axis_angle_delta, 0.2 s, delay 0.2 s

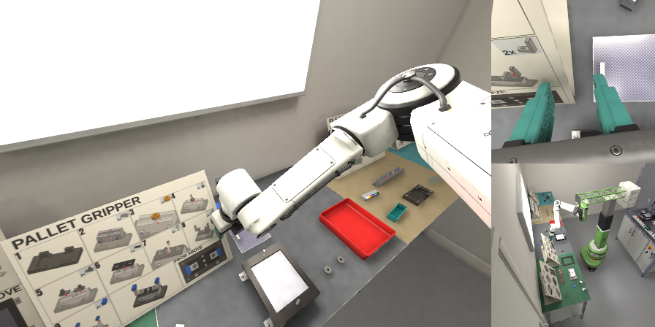R 823 -7 108, 31 1 -95, 5 -100 0, 44. Base. Head -36 36. Camera 514 144 595, 66 -47 -58, -58 -81 0

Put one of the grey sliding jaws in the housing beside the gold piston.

position: 0.0 0.0 0.0
base: 0.6 -0.8 0.0
head: 0.1 0.0
